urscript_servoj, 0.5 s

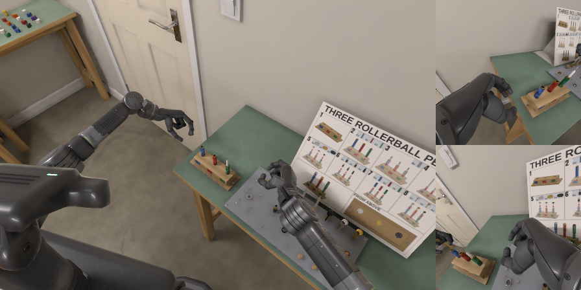R joints 32 72 -44 122 27 -29 112, 497 -228 112, 35 74 -58, 91 -40 5, 8, tips 17 31 107, 18 63 108, 6 44 74, -10 41 66, -21 39 59. L joints 67 24 -54 51 104 -65 -11, 614 89 59, -37 -56 -74, -84 54 1, 30, tips 15 -25 124, 23 -69 125, 6 -69 125, -10 -40 66, -21 -39 60. Torso joints 244. Base. Camera 17 -259 868, 57 21 -79, 29 -96 -5
servoj([0.5515, 1.2641, -0.7594, 2.1380, 0.4691, -0.5096, 1.9492]) # right
rq_move(235) # right
set_thumb([0.017, 0.031, 0.107]) # right
set_index([0.018, 0.063, 0.108]) # right
set_middle([0.006, 0.044, 0.074]) # right
set_ring([-0.010, 0.041, 0.066]) # right
set_little([-0.021, 0.039, 0.059]) # right
servoj([1.1748, 0.4249, -0.9406, 0.8911, 1.8108, -1.1259, -0.1917]) # left
rq_move(176) # left
set_thumb([0.015, -0.025, 0.124]) # left
set_index([0.023, -0.069, 0.125]) # left
set_middle([0.006, -0.069, 0.125]) # left
set_ring([-0.010, -0.040, 0.066]) # left
set_little([-0.021, -0.039, 0.060]) # left
set_torso([0.244])
set_base([0.000, 0.000, 0.0000])

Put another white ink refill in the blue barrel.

servoj([0.9159, 1.3775, -0.9807, 2.0099, 1.2236, -0.5835, 1.0621]) # right
rq_move(236) # right
set_middle([0.006, 0.044, 0.073]) # right
set_little([-0.021, 0.040, 0.059]) # right
rq_move(175) # left
set_thumb([0.015, -0.024, 0.124]) # left
set_middle([0.006, -0.070, 0.125]) # left
set_ring([-0.010, -0.040, 0.067]) # left
set_little([-0.022, -0.039, 0.060]) # left
set_base([0.000, 0.000, -0.0001])
